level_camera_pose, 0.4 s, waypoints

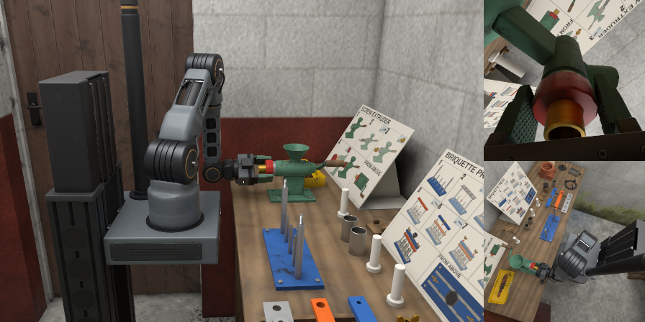R 94 463 1273, 100 0 7, -6 -61 79, 60. Base. Camera 1366, 0 32 95, 100 -1 0
R523616568600500507494439579060 B500500500

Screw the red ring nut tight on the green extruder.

R524615568600499507499400503050
